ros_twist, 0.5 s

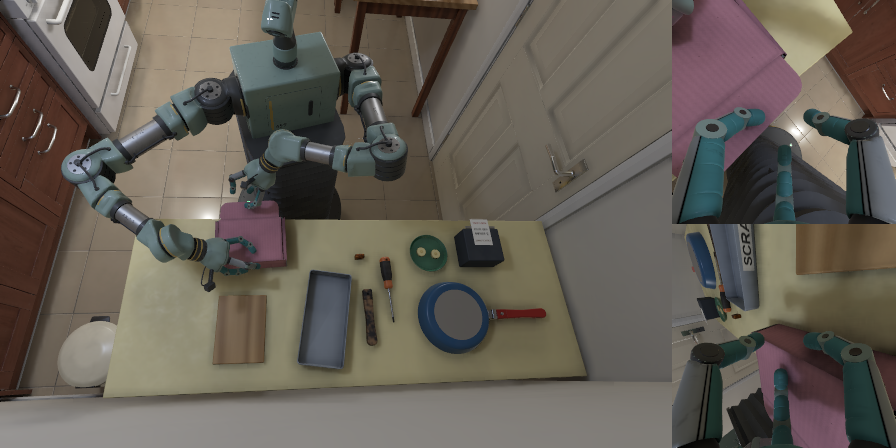R 463 -249 77, 22 71 -66, -68 -37 -63, 51, tips 0 -34 147, 29 17 147, -31 13 146. L 256 -212 96, 3 -57 -82, -42 -75 51, 51, tips 0 34 146, 29 -16 146, -30 -17 147. Base. Camera 804 -213 1079, -35 22 -91, 34 94 10

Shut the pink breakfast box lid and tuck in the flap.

right_twist: {linear: {x: 0.000, y: 0.001, z: 0.000}, angular: {x: 0.00, y: 0.00, z: 0.00}}
right_gripper: {position: 0.056}
right_thumb: {thumb_x: 0.000, thumb_y: 0.000, thumb_z: 0.000}
right_index: {index_x: 0.000, index_y: 0.000, index_z: 0.000}
right_middle: {middle_x: 0.002, middle_y: 0.008, middle_z: -0.001}
left_twist: {linear: {x: 0.016, y: -0.009, z: -0.081}, angular: {x: 0.00, y: 0.00, z: 0.00}}
left_gripper: {position: 0.052}
left_thumb: {thumb_x: 0.000, thumb_y: 0.000, thumb_z: 0.000}
left_index: {index_x: 0.002, index_y: -0.002, index_z: 0.001}
left_middle: {middle_x: 0.000, middle_y: 0.000, middle_z: 0.000}
cmd_vel: {linear: {x: 0.000, y: 0.000}, angular: {z: 0.000}}
